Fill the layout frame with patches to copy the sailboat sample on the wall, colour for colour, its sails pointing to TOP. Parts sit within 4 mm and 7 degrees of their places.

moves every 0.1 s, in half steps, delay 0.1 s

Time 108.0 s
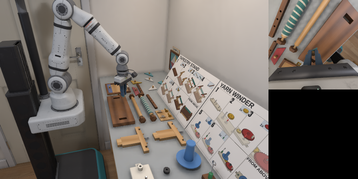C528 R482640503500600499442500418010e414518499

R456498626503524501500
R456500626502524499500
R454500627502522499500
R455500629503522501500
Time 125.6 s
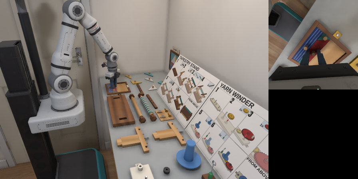C528 R462655556501600501554499584024e418522521

R503468501
R515444505
R533434509500502500500
R567444519500506500500
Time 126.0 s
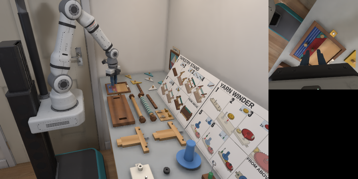C528 R463649557501600501554499584024e415520518

R598466527501510502500
R617488532499512503500
R622498533498512501500
R622500533499512498500
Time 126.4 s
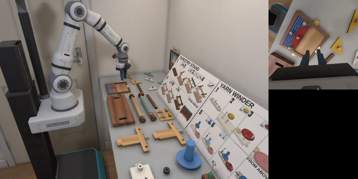C528 R483641562500600501559500580024e422522520

R624500534499512498500
R624500534500512500500
R622502534500512500500
R622502533502512499500
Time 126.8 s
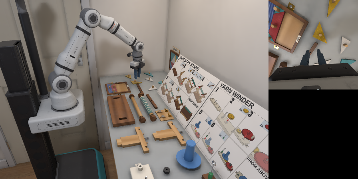C528 R508641568500600500566500575024e438532527

R622500533501512497500
R624500532499512498500
R622504534499512498500
R620514533500512500500
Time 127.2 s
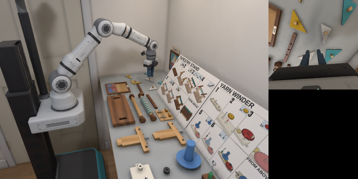C528 R532641575500600500572500569024e454546533

R613524532502512499500
R587538525501508497500
R555544515499504498500
R524530508499502498500
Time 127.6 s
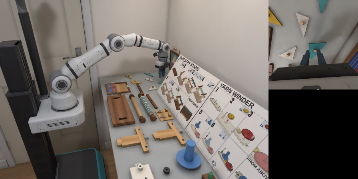C528 R552647580500600500576500564024e470569538

R510512503
hold
hold
hold
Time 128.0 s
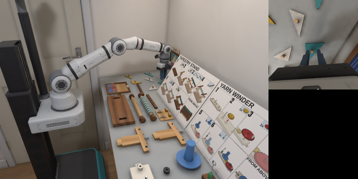C528 R554649581500600500577500564024e472575540

R500508494
R499518487502500499500
R499524487
R498524494
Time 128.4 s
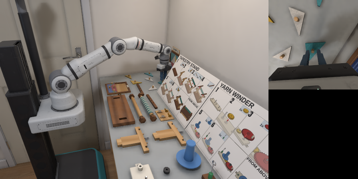C528 R554651579500600500577500564024e472575539

R498522501
R498520501500500500476
R500510500
hold
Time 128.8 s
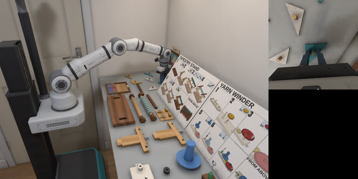C528 R554656579500600501577499564022e473575539

R500500500
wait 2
R500498500
R500482500
R498464501500502500500
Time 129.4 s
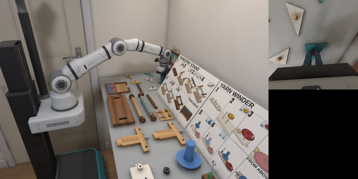C528 R554656579500600501577499564010e473576539

R485444499500512500500
R466438496500524500500
R433448492500548500500
R403468488498568501500
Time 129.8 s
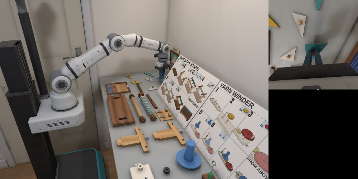C528 R550645578501600501584499555010e470569538

R383486485498582501500
R377494487498586501500
R377498485501588502500
R377498485501588502500
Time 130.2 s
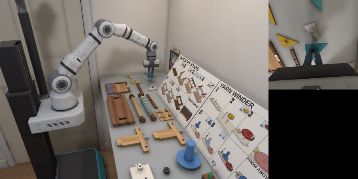C528 R527643576501600500600499501010e455548534

R378498484499588503500
R377498487498588501500
R377500487498590501500
R379500486498588501500
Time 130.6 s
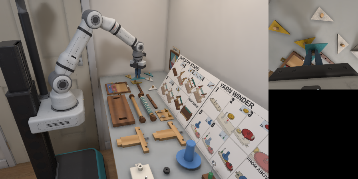C528 R503643573501600500582499443010e440534531

R383506485501586502500
R390514487501580502500
R415524490501562502500
R446526493499540503500
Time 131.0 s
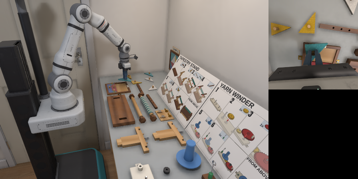C528 R480645571501600500538500408010e426526527

R475520497499520503500
R491508499500508500500
hold
hold
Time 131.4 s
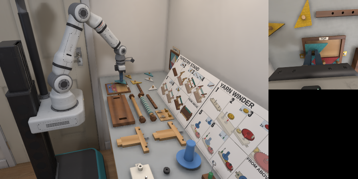C528 R475648570500600500526500403010e424525527

hold
R502514499500498504500
R504526499499498509500
R504530499497498510500
R502520499498500507500
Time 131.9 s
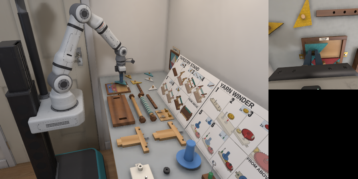C528 R475651570497600500526501404010e426526528

R501510504
R505506509502500499500
R505506507502500493500
R501508504502500489500
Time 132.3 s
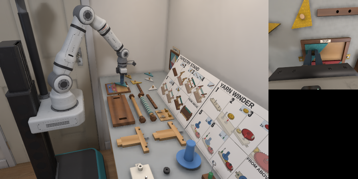C528 R476654571494600499526501404010e429528530

R503508503502500489500
R503506503502500493515
R503504503
hold
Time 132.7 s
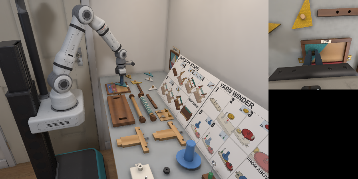C528 R476655571500600500526500404010e428528530

hold
R498496501
R500484500
R501468502500498500500
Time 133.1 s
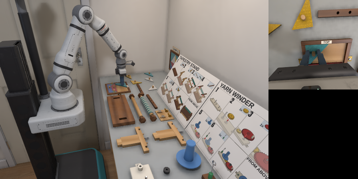C528 R476655571501600500526500404025e428528530

R513444512502490499500
R527432526502478499500
R556442551501460497500
R580466574501442497500
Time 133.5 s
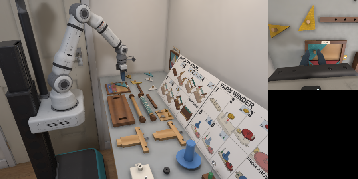C528 R479645574501600501533501406025e425526528

R597488591501430497500
R600498594503424497500
R600500594505424496500
R601500596505424496500
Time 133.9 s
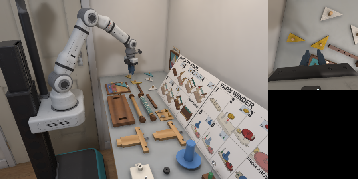C528 R496641590502600503571500430025e434534536

R601502596506424498500
R599504595506426498500
R595512590507430497500
R591520585506434498500
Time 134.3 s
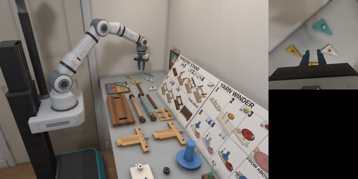C528 R516641609501600507597501475025e449551548

R571534567506448500500
R548546546504464500500
R523536521504480499500
R507518508
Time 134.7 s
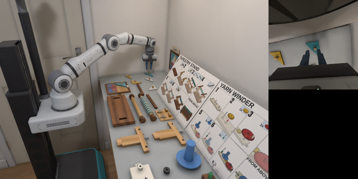C528 R529646622498600509600501510025e461576558

hold
R500498500
hold
hold
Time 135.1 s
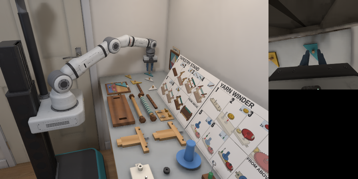C528 R531649623498599510599500516025e461578558

R498518494
R498534490
R499536492
R501524497500502500475
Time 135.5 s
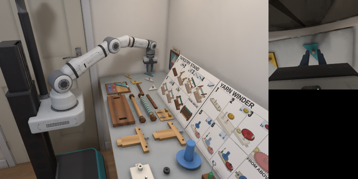C528 R531652623498599510599500515025e462578558

R500512500
hold
hold
hold
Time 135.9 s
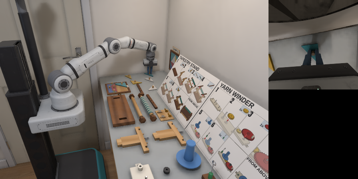C528 R531656622499599510599500515013e462579558

hold
R500496500
R500482500
R497464497
R490446485500508500500
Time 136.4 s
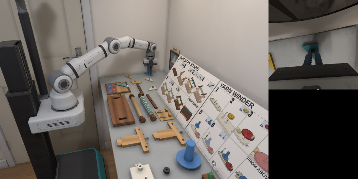C528 R531655622499599510599500515010e462579558

R478438470500518500500
R460450440500536500500
R439470414498550501500
R428486395498560501500
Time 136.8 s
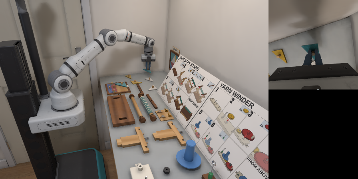C528 R526644614501599511600500497010e457564553

R424494390498566501500
R420500387498568501500
R420500385498568501500
R420498385498566501500
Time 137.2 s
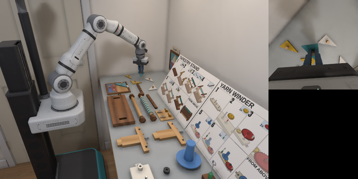C528 R511643592505599510589500454010e444541539

R422500386498568501500
R422500386499568503500
R420502387499568503500
R421506389498566501500
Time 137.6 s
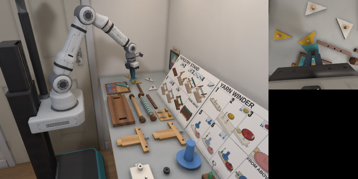C528 R495643570508599507558501418010e431528526

R426514396498562501500
R443522419498548501500
R464526445499532503500
R484520474498516501500
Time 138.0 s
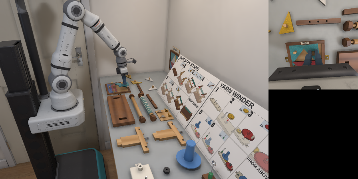C528 R482646551510599503523501403010e420521516

R495510491
hold
hold
hold
R502512499500500506500
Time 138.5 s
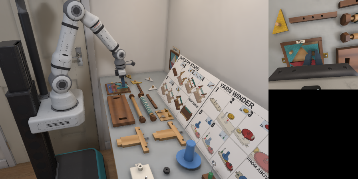C528 R480648549510599502518500402010e420521516

R504526499499502509500
R506528498499502509500
R503520497498500507500
R503510497
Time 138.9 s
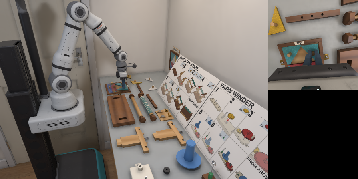C528 R481652549505600501517500402010e425523518

R507506495500500500500
R507506495502500493500
R503508497502500489500
R504508499502500489500
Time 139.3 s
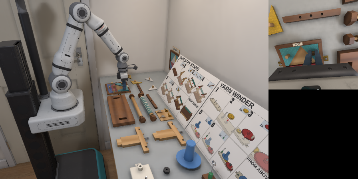C528 R482654548505600501517500402010e426524518

R504506499502500495515
R504504499501500497500
hold
R502502499
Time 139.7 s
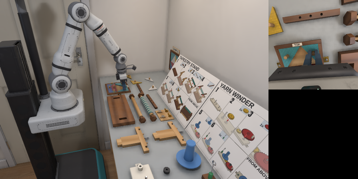C528 R482655548510599503517501402014e426523518

hold
hold
R500496500
R500484500
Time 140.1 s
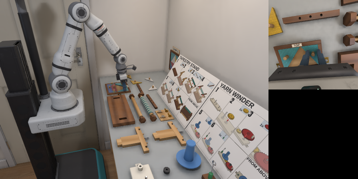C528 R482655548510599503517501402025e426524518

R500468504500498500500
R501446519500488500500
R504432539500474500500
R508444576500450500500
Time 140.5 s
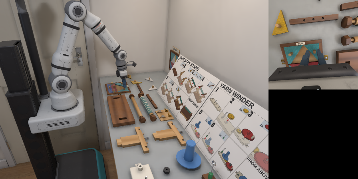C528 R482647550510599503523501403025e422522516

R510466610500426500500
R513488634500412500500
R513496641500406500500
R511500641501406502500
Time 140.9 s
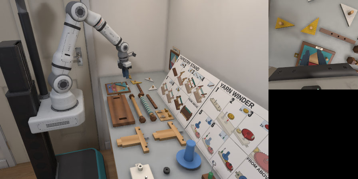C528 R484641572508599507567500426025e422523522

R511504641501406502500
R512512639502408499500
R513524628502412499500
R509538597502434499500
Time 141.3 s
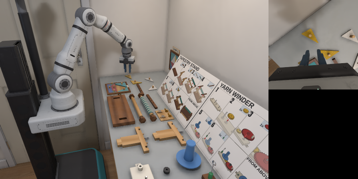C528 R486641597502600509597500474025e429531537

R505546564502458499500
R503532529502480499500
hold
hold
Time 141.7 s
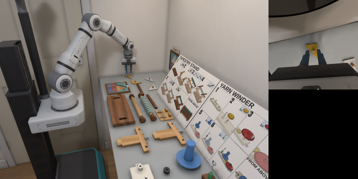C528 R488649612499600510600500509025e435540548

R499500498
hold
R501510497
R502528495
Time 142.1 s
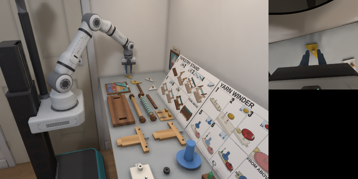C528 R488649612499599510600500509025e435540548

R502538495
R501532497
R499518498500500500475
hold
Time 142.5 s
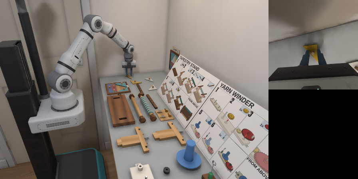C528 R488655611499599510600500508025e437542549

hold
hold
hold
hold
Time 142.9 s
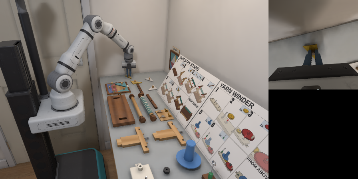C528 R488656611499599510600500509010e437543549

R500490500
R500474500
R498454494500494500500
R495440482500484500500
R490442457500464500500
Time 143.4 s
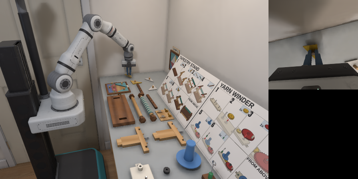C528 R488653611499600510600500509010e436541548

R484460429501442502500
R477480406501424502500
R474492399501416502500
R473496395500414500500
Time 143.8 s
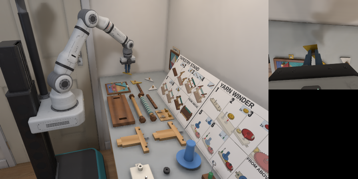C528 R485643598495599510590500544010e432533538

R474498394498412501500
R474500394498412501500
R474500394500412500500
R475504396500414500500
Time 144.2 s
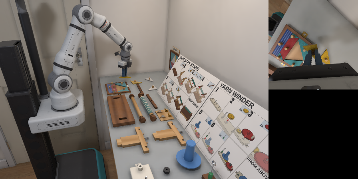C528 R480643579492599506555500583010e427527528

R476510398500416500500
R480518415498428501500
R486526441500448500500
R492524467500470500500
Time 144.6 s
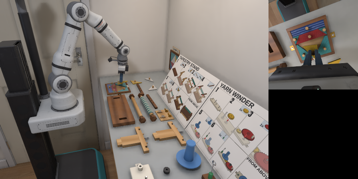C528 R475645557490600500494499600010e423523520

R497514486
hold
hold
hold
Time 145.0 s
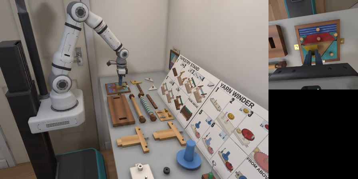C528 R474648552490600499481500598010e424523519

R502514499
R502528499501502497500
R502534499
R500526500
R499516496
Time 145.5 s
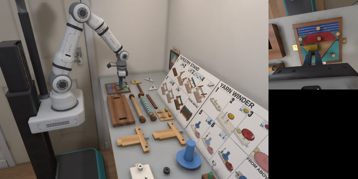C528 R474652552491600499482499598010e427524521

R498510494
hold
R499502498500500500515
R500502500
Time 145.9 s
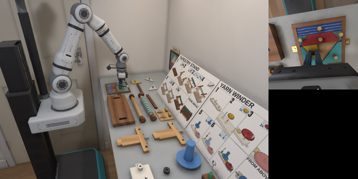C528 R474655552491600499482499598010e428525521

hold
hold
hold
hold
